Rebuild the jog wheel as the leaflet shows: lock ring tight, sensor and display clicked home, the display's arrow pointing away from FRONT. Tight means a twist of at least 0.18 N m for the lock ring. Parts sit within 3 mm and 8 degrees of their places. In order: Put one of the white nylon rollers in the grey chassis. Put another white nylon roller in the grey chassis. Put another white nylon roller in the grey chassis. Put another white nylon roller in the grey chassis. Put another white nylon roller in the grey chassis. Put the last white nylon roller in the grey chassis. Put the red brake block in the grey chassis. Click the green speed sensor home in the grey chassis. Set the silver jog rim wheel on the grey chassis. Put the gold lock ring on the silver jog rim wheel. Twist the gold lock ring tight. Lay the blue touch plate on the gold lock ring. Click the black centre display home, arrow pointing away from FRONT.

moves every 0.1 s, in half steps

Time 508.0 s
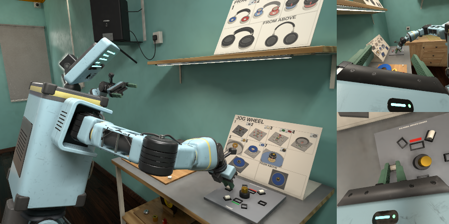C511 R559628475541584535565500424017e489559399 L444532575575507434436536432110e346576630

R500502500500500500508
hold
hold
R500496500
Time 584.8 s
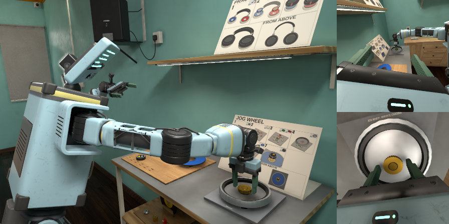C511 R570624460501600502568500427069e502561422 L444532575575507434436536432110e346576630

hold
hold
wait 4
R499500498500500500474
hold
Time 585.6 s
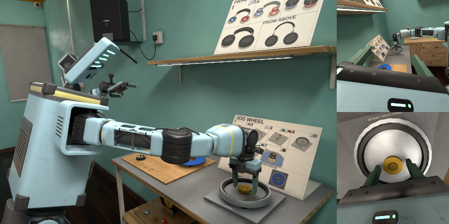C511 R569624460501600501569500428069e502561423 L444532575575507434436536432110e346576630

hold
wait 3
R502500499499500498493
R502502499499500498504
R502502499500508500500
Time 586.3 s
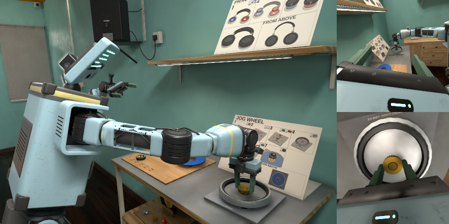C511 R569624460501600501569500428050e502561422 L444532575575507434436536432110e346576630

R502502499500544500500
R502502499500582500500
R502502499500600500500
R502502499500604500500
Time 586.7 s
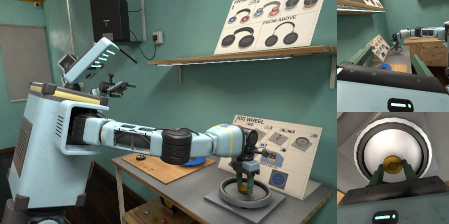C511 R569624460501600501526501403050e502561422 L444532575575507434436536432110e346576630

R502502499500604500500e499494498
R502502499500606500500
R502502499501608502500
R502502499503606501500
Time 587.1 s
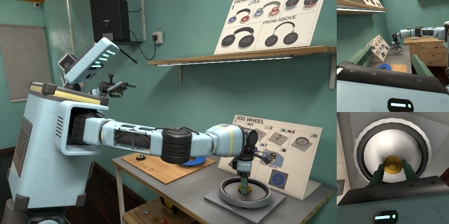C511 R569624460501600501451501413050e502561423 L444532575575507434436536432110e346576630

R502502499500606500500
R502502499500606500500
R502502499500604500500
R502502499500604500500
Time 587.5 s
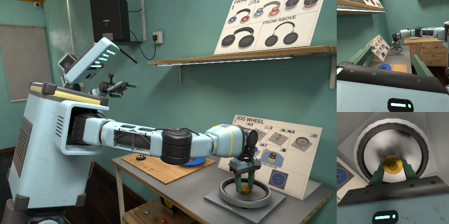C511 R569624460501600501404501471050e502562422 L444532575575507434436536432110e346576630

R502502499500606500500
R502502499501606502500
R502502499501604502500e500496500
R502502499501598502500
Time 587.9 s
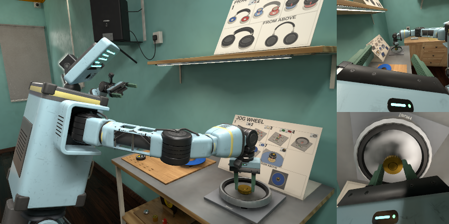C511 R569624460501600501411500546050e502562422 L444532575575507434436536432110e346576630

R502502499501564502500
hold
hold
hold
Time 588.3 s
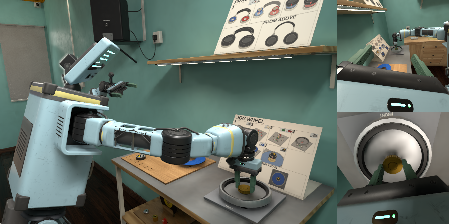C511 R569624460501600501428500569050e502562423 L444532575575507434436536432110e346576631

R502502499500500500511
hold
R500500500
hold
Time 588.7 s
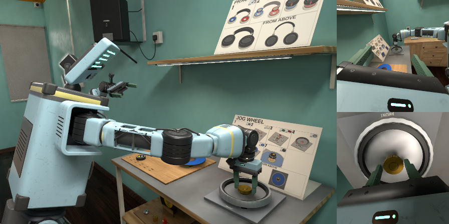C511 R570624459501600501428500569061e502562423 L444532575575507434436536432110e346576631

R498498501502474499500
R498500501500432500500
R500502500499402498500
R500502500499390498500
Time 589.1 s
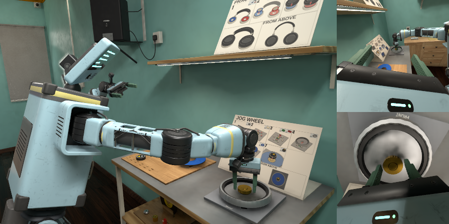C511 R569624460501600501406501534061e502562422 L444532575575507434436536432110e346576630

R500500500500388500500
R500500500500388500500
R500500500499388498500
R500500500499390498500
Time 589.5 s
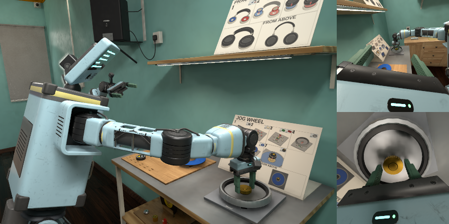C511 R570624460501600502412502453061e502562422 L444532575575507434436536432110e346576631

R500500500499390498500
R500500500500390500500e501492502
R500500500500388500500
R500500500499388498500
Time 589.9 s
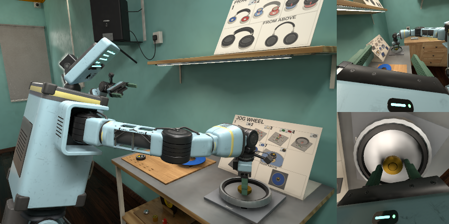C511 R570624460501600502474502403061e502561422 L444532575575507434436536432110e346576630

R500502500499390498500
R502500499499390498500
R500500500499388498500
R500500500500388500500
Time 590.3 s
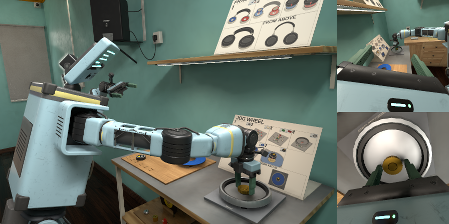C511 R569624460501600501553500415061e502561422 L444532575575507434436536432110e346576630

R500498500500390500500
R500500500499388498500
R500500500499388498500
R500500500500388500500
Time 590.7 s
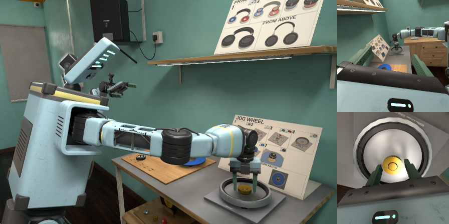C511 R569624460501600501598499482061e502561422 L444532575575507434436536432110e346576630

R500500500500390500500
R500500500499390498500
R500500500499390498500e502492499
R500500500500390500500
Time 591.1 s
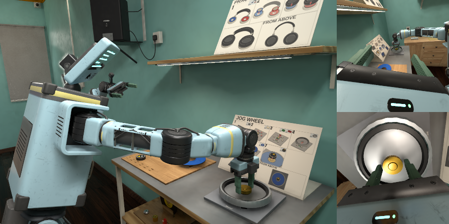C511 R569624460501600501580498559061e502561422 L444532575575507434436536432110e346576630

R500500500500388500500
R500500500499388498500
R500500500499390498500
R500500500498390501500
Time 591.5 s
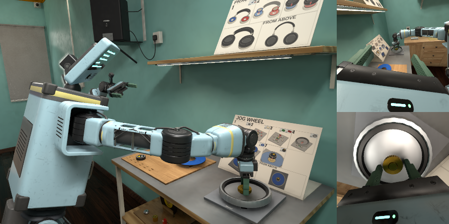C511 R570624460502600502511498599061e502561422 L444532575575507434436536432110e346576630

R500500500498414501500
R500500500500458500500
R500500500
R500500500500498500500
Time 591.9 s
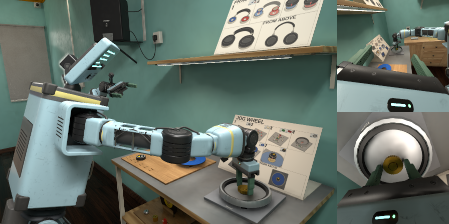C511 R569624460501600502472499596061e502561422 L444532575575507434436536432110e346576630

R500500500500500500494
hold
hold
hold
